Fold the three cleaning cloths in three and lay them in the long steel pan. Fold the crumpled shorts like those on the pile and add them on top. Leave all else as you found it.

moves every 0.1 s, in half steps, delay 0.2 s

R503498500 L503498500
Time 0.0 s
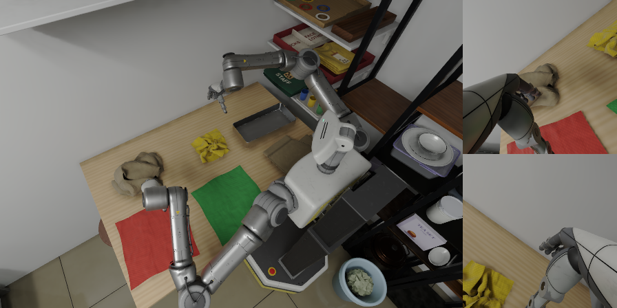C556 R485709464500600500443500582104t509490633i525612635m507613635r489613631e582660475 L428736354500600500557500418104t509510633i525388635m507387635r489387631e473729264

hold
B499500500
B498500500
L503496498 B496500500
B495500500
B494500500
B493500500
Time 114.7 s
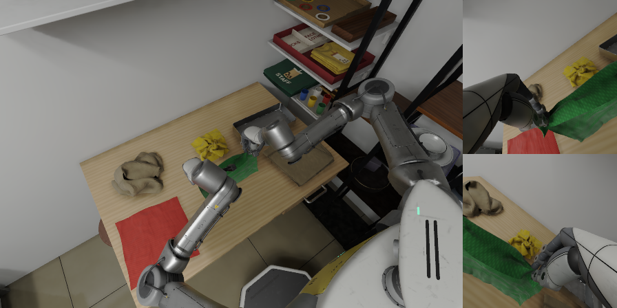C556 R520698388501600500442500581000t517543634i525557635m506558635r489552631e619636396 L473697355500600500557500418000t517456636i524448635m506445638r488449632e453694267

R491482514t501509497 L491470514t502485495
R491482514t501509497 L491472514t502485495e489470516
R491482512t501509497 L491474512t502485495e483464510
R493484508t501509497 L492478509t502485495e480466507
R496488505t501509497 L494484505t502485495e484472505
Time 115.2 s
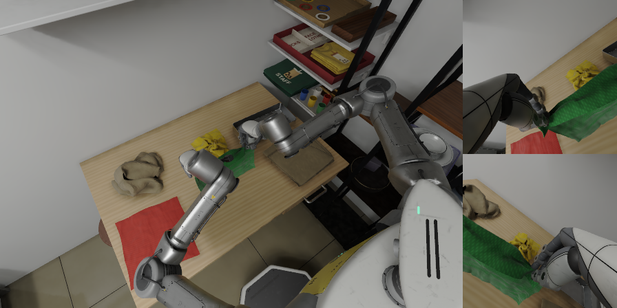C556 R517694392499600500443500582000t517543634i525557635m506558635r489552631e619634396 L471691359500600500558500419000t517456636i524448635m506445638r488449632e452689271

Rt501509497 L497488502t502485495
R500496500t501509497 L500494500t502485495
Rt501509497 Lt502485495
Rt501509497 Lt502485495
Rt501509497 Lt502485495
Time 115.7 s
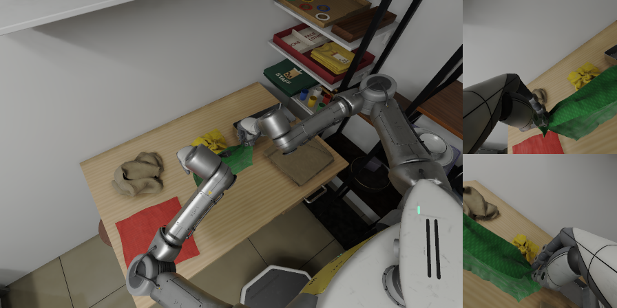C556 R516692394499600500443500582000t517543634i525557635m506558635r489552631e618632396 L470688361500600500558500419000t517456636i524448635m506445638r488449632e449683272

Rt501509497e498522501 Lt502485495
Rt501509497e502564499 Lt502485495
Rt501509497e499594496 Lt502485495
Rt501509497e496602491 Lt502485495
R500500497t501509497e488608484 Lt502485495
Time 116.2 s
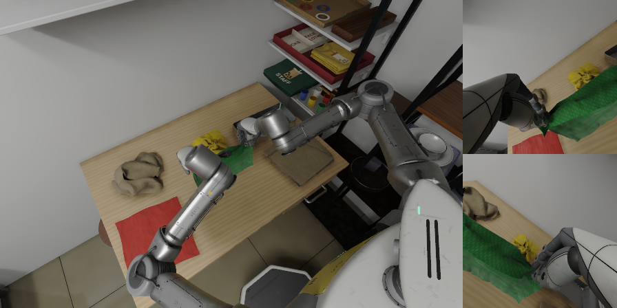C556 R516692394499600500443500582000t517543634i525557635m506558635r489552631e618637396 L470688361500600500558500419000t517456636i524448635m506445638r488449632e449683272

Rt501509497e483610477 Lt502485495
Rt501509497e479610471 Lt502485495
Rt501509497e471608464 Lt502485495
Rt501509497e469598461 Lt502485495
Rt501509497e476564471 Lt502485495
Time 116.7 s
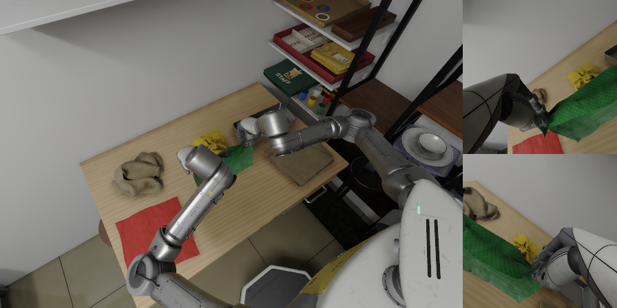C556 R516692394499600499443500582000t517543634i525557635m506558635r489552631e616664392 L470688361500600500558500419000t517456636i524448635m506445638r488449632e449683272

R500500497t501509497 Lt502485495
Rt501509497 Lt502485495
Rt501509497 Lt502485495
Rt501509497 Lt502485495
Rt501509497 Lt502485495
Rt501509497 Lt502485495
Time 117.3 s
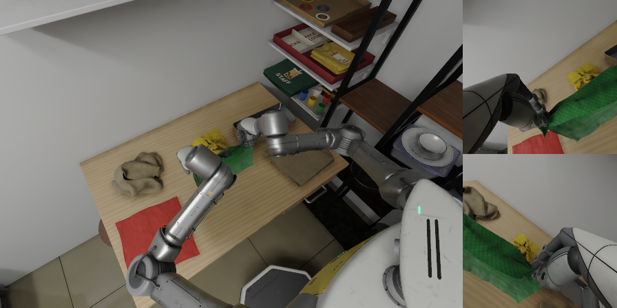C556 R516692394499600500443500582000t517543634i525557635m506558635r489552631e612678386 L470688361500600500558500419000t517456636i524448635m506445638r488449632e449683272

Rt501509497 Lt502485495 B504501495
Rt501509497 Lt502485495 B512502487
Rt501509497 Lt502485495 B522503476
Rt501509497 Lt502485495 B530503467
Rt501509497 Lt502485495 B537504459
Rt501509497 Lt502485495 B543504453
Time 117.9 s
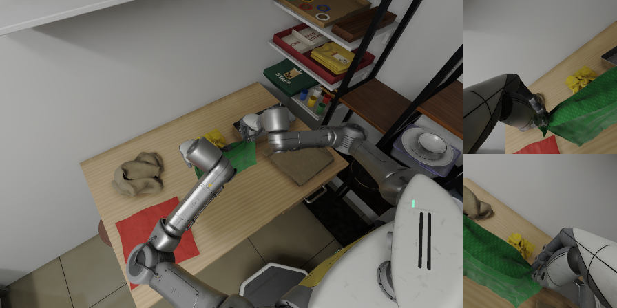C556 R519692398499600500446499584000t517543634i525557635m506558635r489552631e613678388 L471688367500600501555501417000t517456636i524448635m506445638r488449632e447683280

Rt501509497 Lt502485495 B547505448
Rt501509497 Lt502485495 B550505445
Rt501509497 Lt502485495 B551505443
Rt501509497 Lt502485495 B551504444
Rt501509497 Lt502486495 B549504446
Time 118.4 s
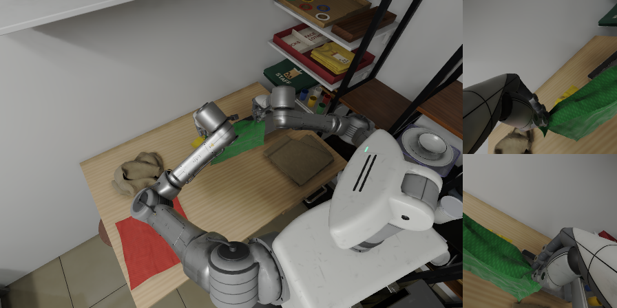C556 R533692429499600500463500593000t517543634i525557635m506558635r489552631e623678399 L480688407500600500538500408000t517456636i524448635m506445638r488449632e440683321

Rt501509497 Lt502486495 B545504450
Rt501509497 Lt502486495 B539504456
Rt501509497 Lt502486495 B533504464
Rt501509497 Lt502486495 B525503473
Rt501509497 Lt502486495 B516502482
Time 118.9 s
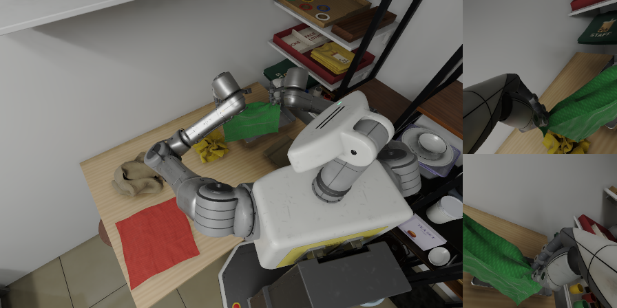C556 R550693452499600500479500598000t517543634i525557635m506558635r489552631e636678408 L495689440500600500522500403000t517456635i524448635m506445638r488449632e441683365

Rt501509497 Lt502486495 B507501491
Rt501509497 Lt502486495
Rt501509497 Lt502486496
Rt501509497 Lt502486496
Rt501509497 Lt502486495
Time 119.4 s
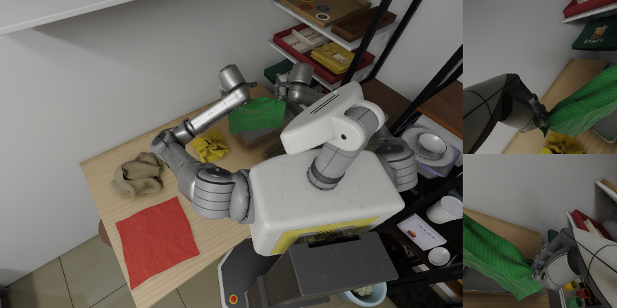C556 R557692459499600500484500599000t517543634i525557635m506558635r489552631e640678410 L501688449500600500517500401000t517456635i524448635m506445638r488449632e443683379

Rt501509497 Lt502486495
Rt501509497 Lt502486495
Rt501509497 Lt502486495
Rt501509497 Lt502486495
Rt501509497 Lt502486496
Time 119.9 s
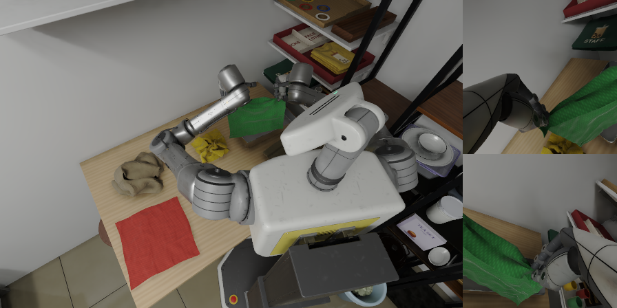C556 R557692459499600500484500599000t517543634i525557635m506558635r489552631e640678410 L501688450500600500517500401000t517456635i524447635m506445638r488449632e443683379

Rt501509497 Lt502486496
Rt501509497 Lt502486495
Rt501509497 Lt502486495
Rt501509497 Lt502486495
Rt501509497 Lt502486495
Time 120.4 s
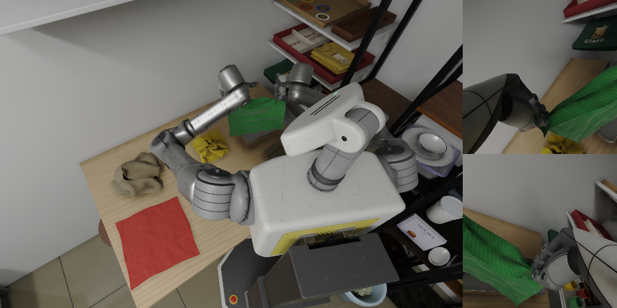C556 R557692459499600500484500599000t517543634i525557635m506558635r489552631e640678410 L501688450500600500517500401000t517456635i524447635m506445638r488449632e443683379

Rt501509497 Lt502486495
Rt501509497 Lt502486495
Rt501509497 Lt502486496
Rt501509497 Lt502486496
Rt501509497 Lt502486496
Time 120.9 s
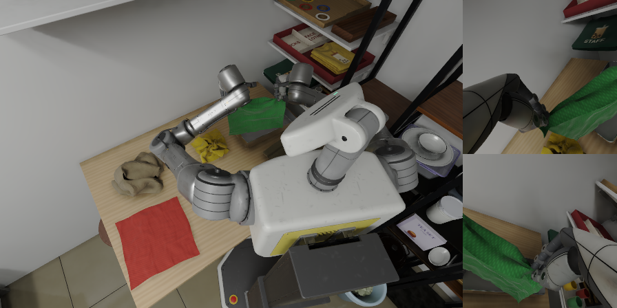C556 R557692459499600500484500599000t517543634i525557635m506558635r489552631e640678410 L501688449500600500517500401000t517456635i524447635m506445638r488449632e443683379

Rt501509497 Lt502486495
Rt501509497 Lt502486495
Rt501509497 Lt502486495
Rt501509497 Lt502486495
Rt501509497 Lt502486495
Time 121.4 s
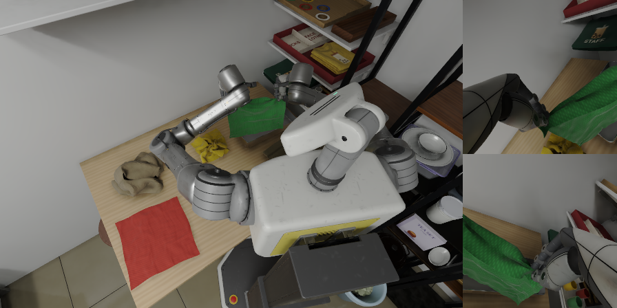C556 R557692459499600500484500599000t517543634i525557635m506558635r489552631e640678410 L501688449500600500517500401000t517456635i524447635m506445638r488449632e443683379

Rt501509497 Lt502486495
Rt501509497 Lt502486496
Rt501509497 Lt502486496
Rt501509497 Lt502486495
Rt501509497 Lt502486495
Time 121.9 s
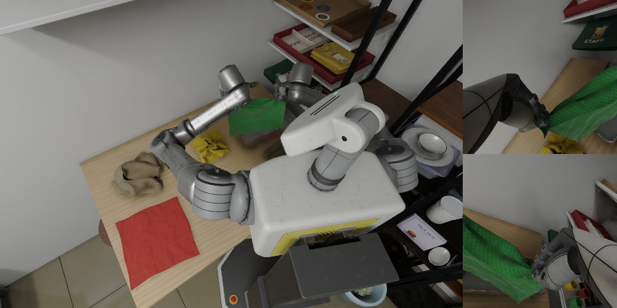C556 R557692459499600500484500599000t517543634i525557635m506558635r489552631e640678410 L501688449500600500517500401000t517456635i524447635m506446638r488449632e443683379

Rt501509497 Lt502486495
Rt501509497 Lt502486495
Rt501509497 Lt502486495
Rt501509497 Lt502486496
Rt501509497 Lt502486496
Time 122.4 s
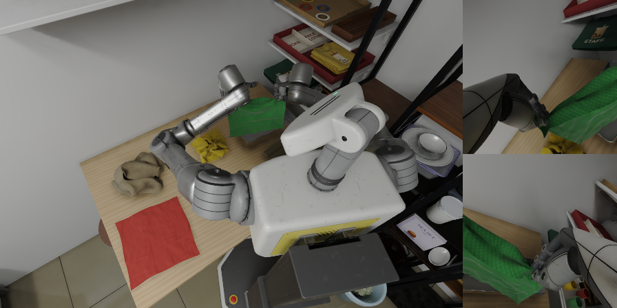C556 R557692459499600500484500599000t517543634i525557635m506558635r489552631e640678410 L501688449500600500517500401000t517456635i525447635m506446637r488449632e443683379

Rt501509497 Lt502486496
Rt501509497 Lt501487495
Rt501509497 Lt501487496
Rt501509497 Lt501487496
R502498506500498500500t501509497 L504498502500498500500t500499499i500499500m501497499r500496500
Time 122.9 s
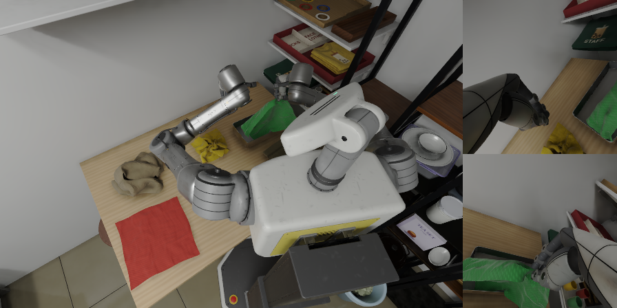C556 R557692459499600500484500599000t517543634i525557635m506557635r489552631e640678410 L501688449500600500517500401000t518455635i525446636m506449636r488449632e443683379

R504498522500494500500t501509497 L510498510500494500500
R508498538500490500500t501509497 L514498519500490500500
R511498552500486500500t501509497 L520500527500486500500t501497499i500499500m500499500
R512498561501484502500t501509497 L523500531500484500500t501495499i500499500
R512498563501482502500t501509497 L525498531501484502500
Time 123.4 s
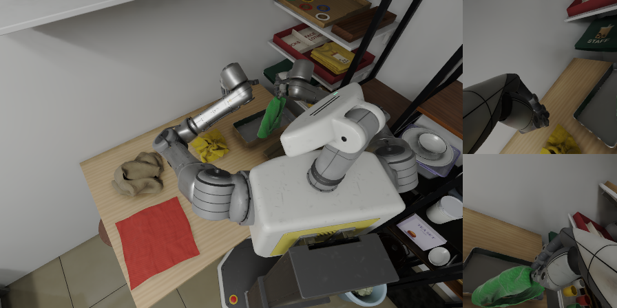C556 R558692465500600500479500598000t517543634i525557635m506557635r489552631e641676411 L503688453500600500522500402000t517458635i524447635m507446635r488445632e446683381

R513498562503482500500t501509497 L523498531501484502500
R511498559503484500500t501509497 L523498531502484499500t501496499i501498500
R510498557500486500500t501509497 L520500527502484499500
R508498554500486500500t501509497 L519498526501486502500
R507498550503486500500t501509497 L518500524500488500500t501497499i501497500
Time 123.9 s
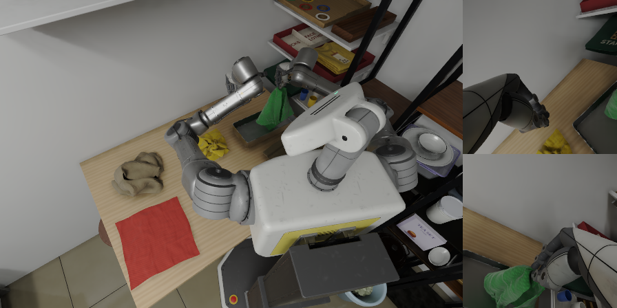C556 R561693481500600500465500594000t517543634i525557635m506557635r489552631e642672412 L509689461500600500536500407000t517457636i525447635m507446635r488445632e456681388

R509500546503486500500t501509497 L517500523500488500500
R508500541503488500500t501509497 L514500519502488499500
R504498536501490502500t501509497 L511500519503490500500
R504500532500492500500t501509497 L510500517501492502500
R503500528502494499500t501509497 L508500514500492500500
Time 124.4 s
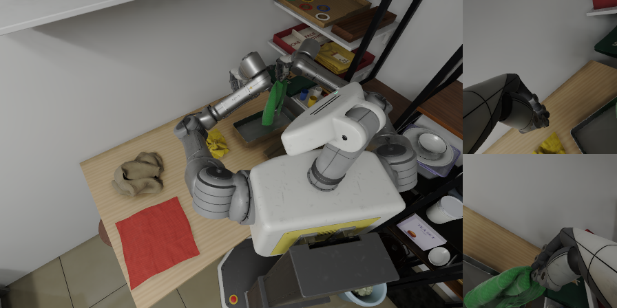C556 R564693494500600500454500589000t517543634i525557635m506557635r489552631e640668415 L513689468500600500546500411000t517458635i525447635m507446635r488445632e464678393

R501502522503494500500t501509497 L506502511500494500500
R500502517t501509497 L504502509502496499500
R499500513500496500500t501509497 L502500506502496499500
R498502507t501509497 L500502503
R498510504t501509497 L498510501
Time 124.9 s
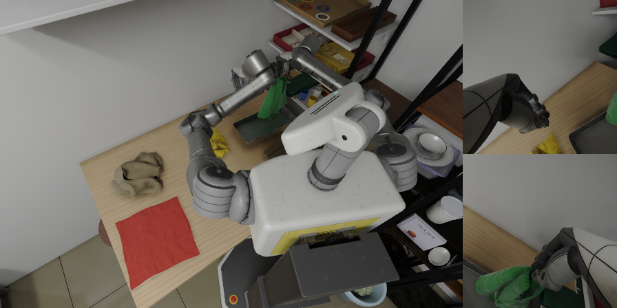C556 R564694501500600500449500586000t517543634i525557635m506557635r489552631e637665417 L515690472500600500551500414000t517458635i525447635m507446635r488445632e469677395

R498518501t501509497 L497520500
R497530500t501509497 L497532500
R497542500t501509497 L497542500e494514492
R497550500t501509497e491520494 L497550500i501497500
R496550498t501509497e491518494 L497550500i501497500
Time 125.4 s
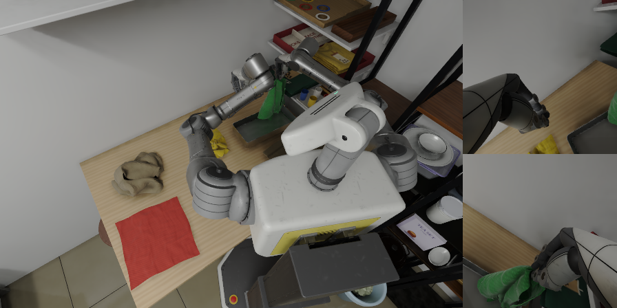C556 R564699503500600500448500586000t517543634i525557635m506557635r489552631e635667417 L515695473500600500552500414000t517458635i525447635m507446635r488445632e469678394

R498542497t501509497 L499542498t501497499i501497500
R499532496t501509497 L498532497t500498499i500496501
R500518497t501509497 L498518497
Rt501509497 Lt501497499i501497500
Rt501509497 L499500498t501495498i501498500
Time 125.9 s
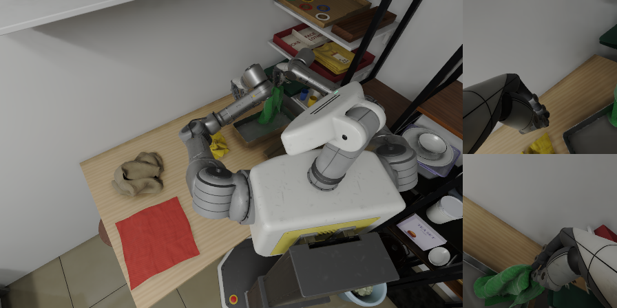C556 R564711503500600500448500586000t517543634i525557635m506557635r489552631e634672415 L515706474500600500552500414000t517458635i525447635m507446635r488445632e468683391

Rt501509497 Li501498500
Rt501509497
Rt501509497 L499498496t501495499i500498500m500501500
Rt501509497 Li500498500
R498496497t501509497
Rt501509497 Lt501496499i501497500
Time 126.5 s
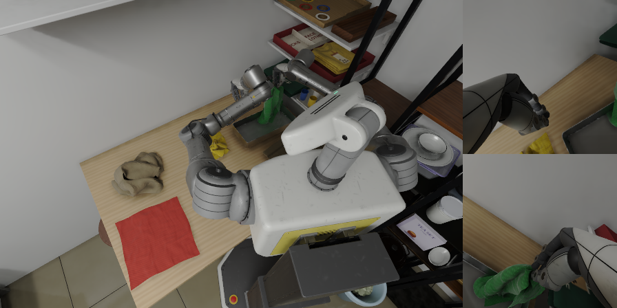C556 R564711503500600500448500586000t517543634i525557635m506557635r489552631e634672415 L515707474500600500552500414000t517457635i525447635m507446635r488445632e468684391

Rt501509497 Lt501497499i501497500
Rt501509497 Li501497500m500499500
Rt501509497 Li501497500
Rt501509497 Li501497500m500500499
Rt501509497 Lt501496499i501497500m500501500
Rt501509497
Rt501509497 Li500497500e492482509
Rt501509497 L500498497t501497499e469452518
Rt501509497 L499496498e456428525
Rt501509497 L498496497500500500500i501497500e459416525
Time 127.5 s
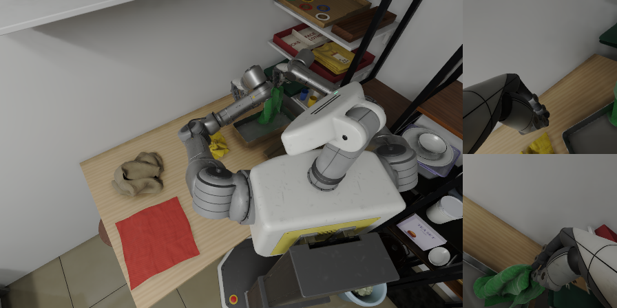C556 R564711503500600500448500586000t517543634i525557635m506557635r489552631e634672415 L515707474500600500552500414000t517458635i525447635m507446635r488445632e467683391

Rt501509497 Lt501496498i501497500e465410523
Rt501509497 Li501497500e472406523
Rt501509497 Li501497500e481406521
R500490497t501509497 L494496495t500498499i502492502m500498500r500498500e482420513
R502478496t501509497 L483494487499502498500t498511501i502484502m500486501r500490501e478454501
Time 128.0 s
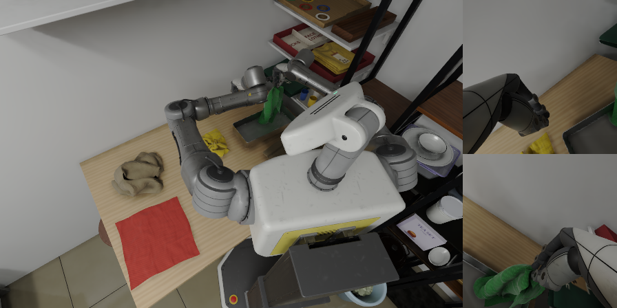C556 R563711503500600500448500586000t517543634i525557635m506557635r489552631e634672415 L515707474500600500552501414000t517458634i525447635m507446635r488445632e457662397

R500462493t501509497 L473494477499506498500t496526501i502471502m500470502r500471501
R498446491t501509497 L463494467500508500500t495530499i500470499m500468500r500469500
R497434490500502500500t501509497 L454494462500508500500t497521499i499482499m500480499
R497428485t501509497 L451496457500510500500t499509499i499489498m500492498
R495426484t501509497 L450494455500510500500r500498499
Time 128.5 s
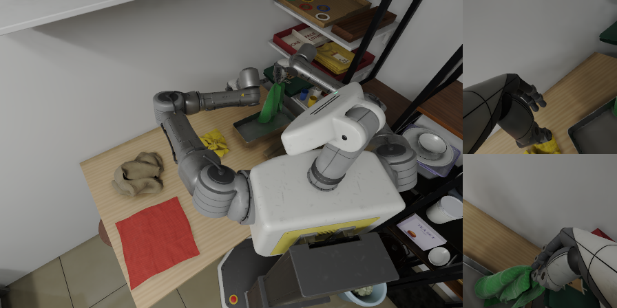C556 R564703503500600500448500586000t517543634i525557635m506557635r489552631e635670416 L509706469500600500548501412051t513483634i527417637m507415636r488415632e449651396

R495426484t501509497 L450496455498510501500i499497499e443488463
R495430484500502500500t501509497 L452494456498510501500
R493434480t501509497 L454496457500508500500t500499500
R492440479t501509497 L455496456499508498500i500501500
R492444479t501509497 L455496456497508500500i500501500
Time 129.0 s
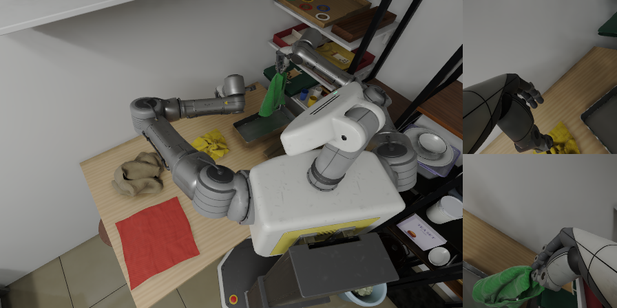C556 R563685499500600500450500586000t517543634i525557635m506557635r489552631e637662418 L496705458499600501540501408061t512488634i525410635m507412635r488411631e433649386

R492452476t501509497 L455496456498508501500
R492460476t501509497 L458498456500508500500
R491468474500502500500t501509497 L461498457500506500500e462486458
R491478474t501509497 L462498458500506500500
R490486473t501509497 L463498460500506500500
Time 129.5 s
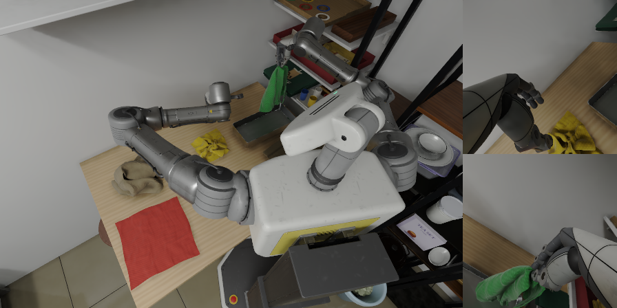C556 R560672493500600500450500587000t517543634i525557635m506557635r489552631e637656419 L485705447500600501534501406060t512488634i525411635m507412635r488411631e420647374

R490492473t501509497 L463498460
R489496471t501509497 L465498459498504501500
R485498469t501509497e498498501 L466498458498506501500
R482498466t501509497 L466500458500506500500
R482496461t501509497 L466500458500504500500
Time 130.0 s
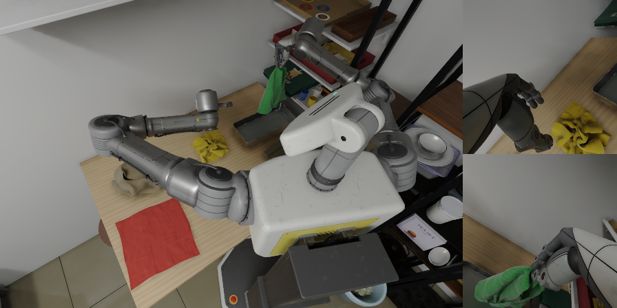C556 R557670488500600501451499587000t517543634i525557635m506557635r489552631e637656419 L476705438500600501530501405060t512488634i525411635m507412635r488411631e411644361

R479496458t501509497 L468500459500504500500
R476498458t501509497 L469500458499506498500
R475498456t501509497 L471502457
R474496455t501509497 L472502459498504501500
R472496451t501509497 L472502459498504501500
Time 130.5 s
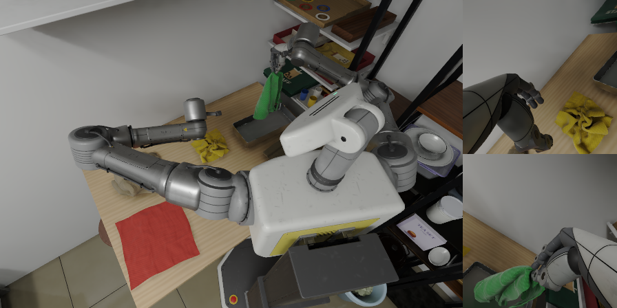C556 R552670478500600501451499587000t517543634i525557635m506557635r489552631e637657419 L467705428500600501525501403060t512488634i525411635m507412635r488411631e403640348

R470498450t501509497 L474500457500504500500
R468498447t501509497 L475502456500504500500e486476453
R466496443t501509497 L476502458500504500500
R466496443t501509497 L476502458500504500500
R465498442t501509497 L476502458500504500500
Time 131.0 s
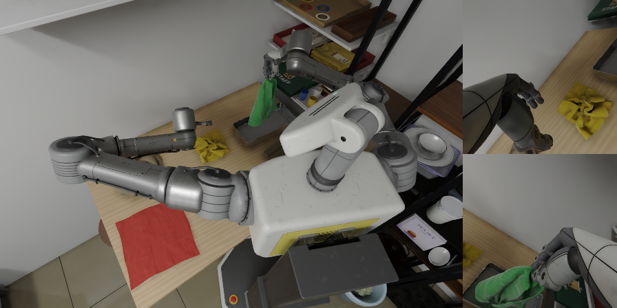C556 R544669466500600501451499587000t517543634i525557635m506557635r489552631e633659420 L459706417500600500522500402060t512488634i525411635m507412635r488411631e399635334

R463498440t501509497 L479502458500504500500
R463498440t501509497 L483504460e499468468
R463498443t501509497 L484504465498502501500e505442486
R468498449t501509497e468496507 L485502469e509422498
R471498454t501509497e479478508 L487500469500502500500e510428497
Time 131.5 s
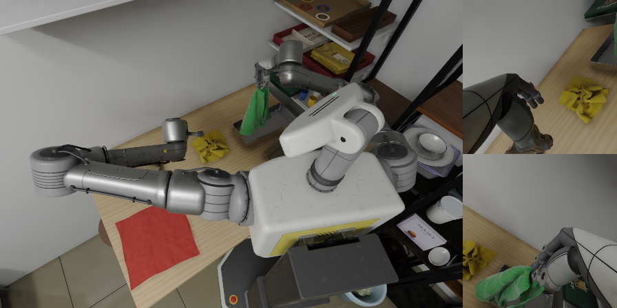C556 R533669450500600501451499587000t517543634i525557635m506557635r489552631e626660421 L453708406500600501518501402060t512488634i525411635m507412635r488411631e397628322

R472498451t501509497e484462512 L488502467e508446491
R463498440t501509497e478452514 L487506462e506456488
R457498432t501509497e467456512 L485506459497502500500e506466481
R456496433t501509497e461452511 L485506459e506476478
R461498440t501509497e462458508 L487506462e505482479
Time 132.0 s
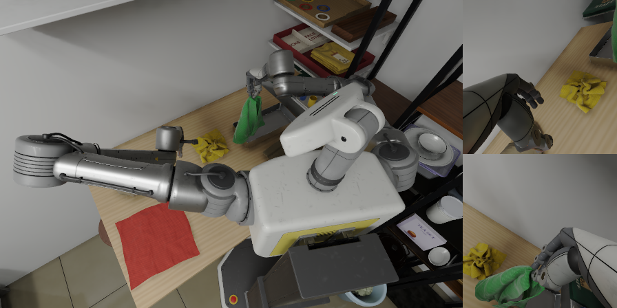C556 R523669436500600501451499587000t517543634i525557635m506557635r489552631e619654424 L449708398499600501517501401060t512488634i525411635m507412635r488411631e399613319

R470498453t501509497e469460508 L493504473e501492484
R481498464t501509497e478464504 L497504482500500500500e499498488
R493498480t501509497e490476503 L500502490e499498496
Rt501509497
Rt501509497
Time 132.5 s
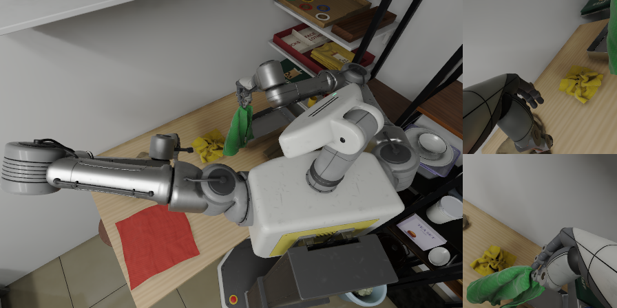C556 R514669424500600501451500587000t517543634i525557635m506557635r489552631e611642426 L446710391500600500516501401060t512488634i525411635m507412635r488411631e400609313

Rt501509497 L502498499
Rt501509497
Rt501509497
R503498498t501509497
R506498498t501509497
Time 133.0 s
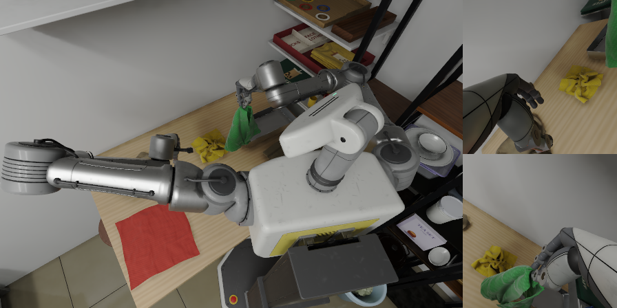C556 R514669424500600500451500587000t517543634i525557635m506557635r489552631e611641426 L446710391500600500516500401060t512488634i525411635m507412635r488411631e400609313

Rt501509497
Rt501509497
Rt501509497
Rt501509497
Rt501509497
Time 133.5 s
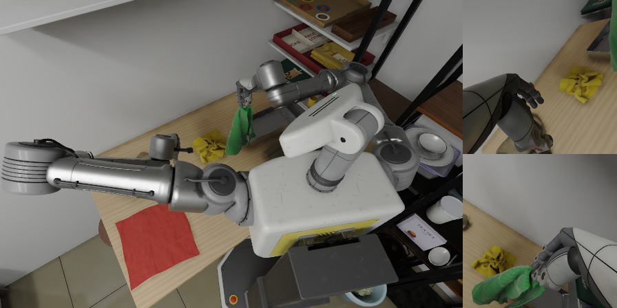C556 R515669424500600500451500587000t517543634i525557635m506557635r489552631e611641426 L446710391500600500516500401060t512488634i525411635m507412635r488411631e400609313

Rt501509497
Rt501509497
Rt501509497
Rt501509497
Rt501509497
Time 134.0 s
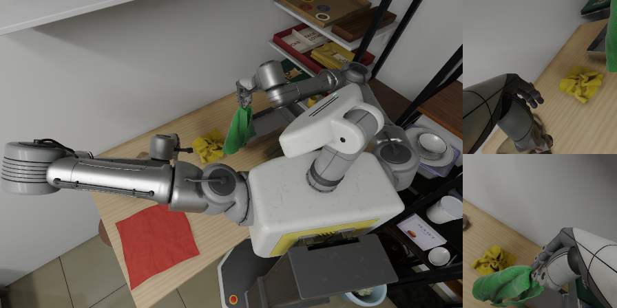C556 R515669424500600500451500587000t517543634i525557635m506557635r489552631e611641426 L446710391500600500516500401060t512488634i525411635m507412635r488411631e400609313

Rt501509497
Rt501509497
Rt501509497
Rt501509497
Rt501509497
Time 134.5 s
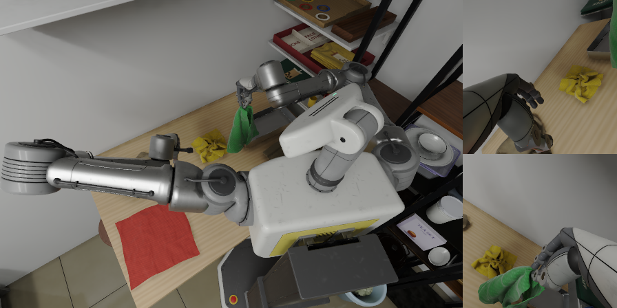C556 R515669424500600500451500587000t517543634i525557635m506557635r489552631e611641426 L446710391500600500516500401060t512488634i525411635m507412635r488411631e400609313

Rt501509497
Rt501509497
Rt501509497
Rt501509497
Rt501509497
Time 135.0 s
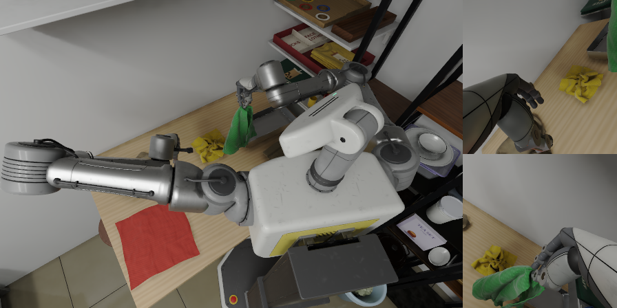C556 R515669424500600500451500587000t517543634i525557635m506557635r489552631e611641426 L446710391500600500516500401060t512488634i525411635m507412635r488411631e400609313

Rt501509497
Rt501509497
Rt501509497
Rt501509497
Rt501509497
